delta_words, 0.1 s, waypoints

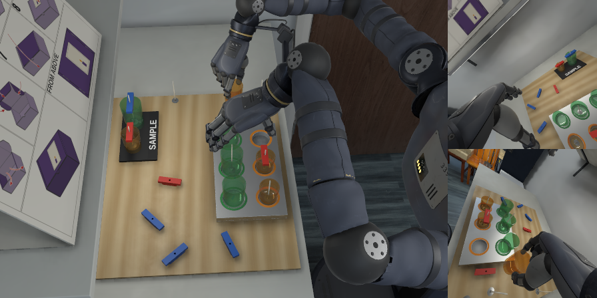R 21 981 899, -1 100 1, -50 0 -87, 26, tips 15 18 124, 15 75 125, 7 44 65, -9 41 58, -21 41 53. L 32 795 607, 0 100 0, 100 0 10, 96, tips 15 12 123, 21 -106 124, 4 -106 125, -13 -107 122, -28 -104 102. Camera 1140, 0 81 58, 100 0 0

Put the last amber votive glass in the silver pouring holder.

R right 35 up 14 near 34 tipaway 0 close 15t501511498i501488498m500501498r499501499l500500499 L right 0
